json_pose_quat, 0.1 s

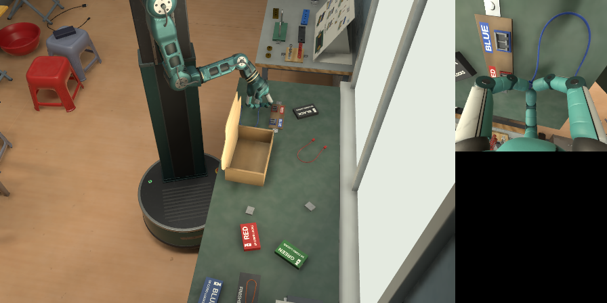R 51 373 842, -1 16 -99, -68 -72 -11, 8, tips 0 -13 136, 11 6 136, -10 6 136. Base. Camera 1394 4 2180, -64 10 -76, 18 98 -2
{"arm": {"position": [0.051, 0.373, 0.842], "rotation": [0.072, -0.927, 0.366, 0.036], "gripper": 0.008, "thumb": [0.000, -0.013, 0.136], "index": [0.011, 0.006, 0.136], "middle": [-0.010, 0.006, 0.136]}, "base": [0.000, 0.000, 0.000]}

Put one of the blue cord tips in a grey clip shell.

{"arm": {"position": [0.072, 0.385, 0.846], "rotation": [0.070, -0.855, 0.513, 0.042], "gripper": 0.000, "thumb": [0.000, -0.009, 0.134], "index": [0.006, 0.003, 0.133], "middle": [-0.006, 0.003, 0.133]}}
